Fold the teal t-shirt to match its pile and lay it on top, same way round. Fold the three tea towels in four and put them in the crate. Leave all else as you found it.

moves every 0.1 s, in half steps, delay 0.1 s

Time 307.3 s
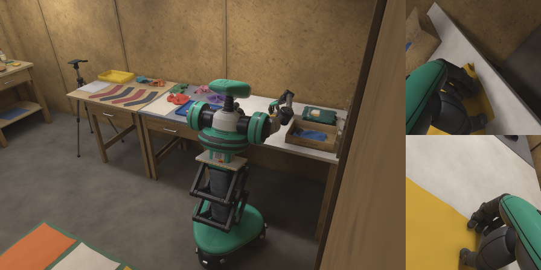C532 R624785777502600500426501567033t515523624i521571625m504571625r488572621l472574609e620739684 L565785707510599507421503562032t515477624i521429625m504429626r488428621l473426609e467767741

Ri500501500
hold
Rt501499501
Lt501501500
Li501499500
R500508500
R500508500497500500500
R500508500496500496500
R500508500496500496500
R500506500497500497500t501499500
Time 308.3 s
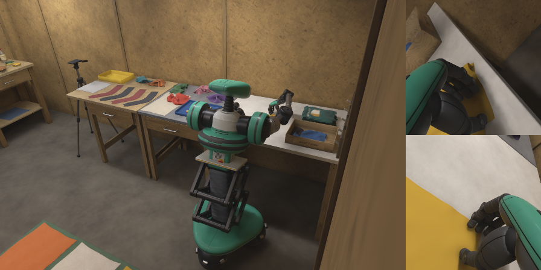C532 R623785777504600498426504567033t515523625i521571625m504571625r488572621l472574609e619738685 L565785707510599507421503562033t515477624i521429625m504429626r488428621l473426609e467767741

Rt501499500 L500506500
R501508499
Lt501501501
hold
Ri500500501m500499500
Rt500500499 Lt502501500
Li500499501
Rt499506500i500495500m500495501r500496500l500495500 L500506500t501494500i500504501m500506500r500504500l500504500
Rt499504500i500493499m500496500 Lt500495500i500504500
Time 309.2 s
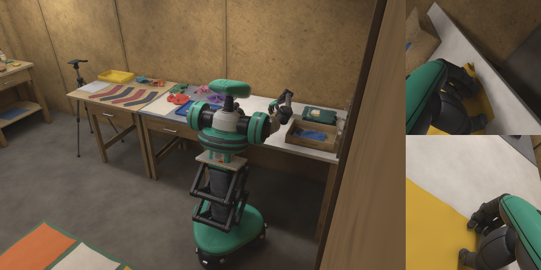C532 R623785777504600498426504567032t515523624i521570626m504570625r488571621l472573609e619738685 L565785707510599508422503562032t515477624i521430626m504430626r488429621l473427609e467767741

Rm500495500r500496500l500495500 Lt500495500i500506500m500506500r500504500l500504500
R504508499499500501500t500504500i500494500m500494500r500496500l500495500 Lt500495500i500507500m500506500r500504500l500505500
Rt500504500r500496500l500495500 L499506501501500501500t500495500i500506500m500506500r500504500l500505500
R503508497500500500500t500504500i500496500m500495500r500496500l500495500 Li500507500m500506500r500504500l500505500
Rt500505500i500495500m500495500r500496500l500495500 L500506503t500495500i500507500m500506500r500504500l500506500
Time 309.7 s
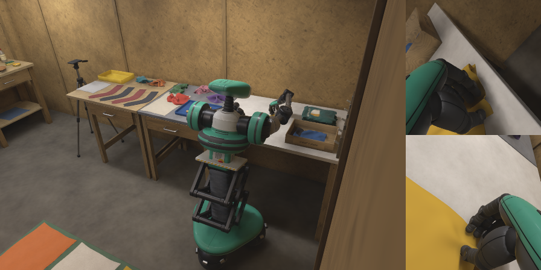C532 R624785777503600498426504567018t515529624i521561625m504561625r488564621l472564609e619738685 L565785707510599508422503562015t515469625i521437626m504440626r488436621l473434610e467767741

Rt500505500i500495500m500495500r500496500l500495500 Lt500495500i500507500m500506500r500504500l500506500
Rt500505500i500495500m500495500r500496500l500495500 Lt500495499i500507499m500506499r500504500l500506500
R504510499t500506500i500494500m500495500r500496500l500495500 L499506501t500495499i500508499m500506499r500504500l500506500
Rt500506500i500494500m500495500r500496500l500495500 Lt500495500m500506500r500504500l500506500
Rt500507500i500494500m500495500r500496500l500495500 Li500505500m500505500r500504500l500506500
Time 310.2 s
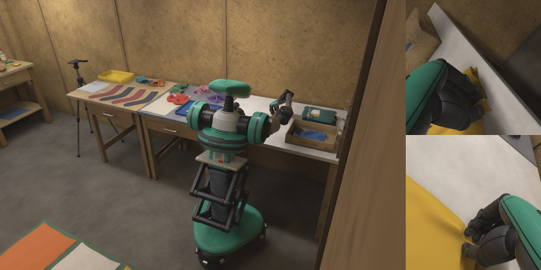C532 R624785776503600498426504567005t515534625i521554626m504554626r488558621l472557609e619738685 L565785707510599508422503562001t515464624i521447626m504448626r488442621l472444610e467767741

R501508499t500507500i500493499m500495500r500496500l501495500 Lt500495500i500505499m500505500r500505500l500506500
Rt500506499i500494498m500494499r500496500l501495500 Lt500493500i500506499r500505500l500506500
Rt501510497i500494498m500497499r500493500l501495500 Li500503499m500502499r500505500
Rt502523492i499488496m500494497r500492500l500497500 Lt502484495i499509497m500506497r500507500
Rt504533485i498483492m501491495 Lt503472488i498515494m501510495
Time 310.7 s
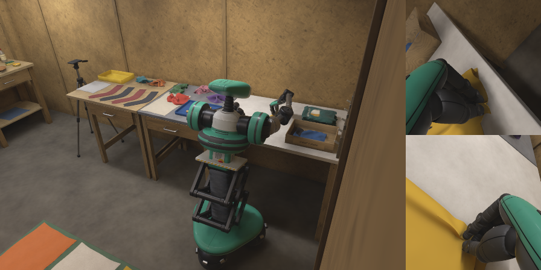C532 R624785776504600498426504567000t515536626i522550625m504550626r488550622l473549609e619738684 L564785707510599508421503562000t514462626i521449626m504450627r488449622l472451610e467766741

Rt504536483i497482491 Lt505464482i498520491m501512494
Rm501489494 L501506501
R503510500 Li499519491
hold
hold
